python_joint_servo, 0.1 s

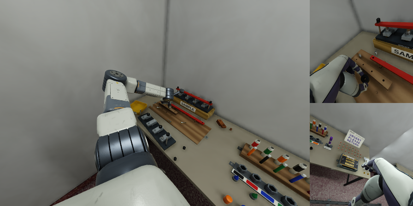R joints -50 83 105 110 96 -107 13, 337 -497 434, 0 0 -100, 100 0 0, 96, tips 15 -12 123, 21 106 124, 4 106 125, -13 107 122, -28 104 102. L joints 1 94 -25 97 46 -59 115, 458 655 87, 26 -2 -97, -13 -99 -2, 9, tips 15 -29 124, 16 -61 125, 7 -45 63, -10 -43 56, -22 -42 51. Torso joints 738. Base. Head 67 36. Camera 84 81 609, 32 74 -59, 92 -40 0
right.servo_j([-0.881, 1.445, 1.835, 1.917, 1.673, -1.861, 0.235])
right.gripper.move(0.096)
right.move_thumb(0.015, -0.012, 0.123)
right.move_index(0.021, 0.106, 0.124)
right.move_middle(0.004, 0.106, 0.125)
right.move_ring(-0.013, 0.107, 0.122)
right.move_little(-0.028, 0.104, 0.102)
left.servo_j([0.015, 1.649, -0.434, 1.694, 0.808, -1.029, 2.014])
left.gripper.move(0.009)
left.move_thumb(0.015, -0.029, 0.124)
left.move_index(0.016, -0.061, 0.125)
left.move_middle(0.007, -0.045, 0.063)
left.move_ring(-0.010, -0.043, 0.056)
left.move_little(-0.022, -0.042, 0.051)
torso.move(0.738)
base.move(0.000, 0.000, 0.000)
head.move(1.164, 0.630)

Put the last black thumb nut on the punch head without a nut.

right.servo_j([-0.881, 1.443, 1.836, 1.921, 1.675, -1.862, 0.236])
left.servo_j([0.080, 1.891, -0.753, 1.837, 0.798, -0.729, 2.174])
left.gripper.move(0.000)
left.move_thumb(0.016, -0.045, 0.119)
left.move_index(0.018, -0.045, 0.119)
left.move_ring(-0.011, -0.043, 0.056)
left.move_little(-0.021, -0.041, 0.051)
head.move(1.163, 0.630)
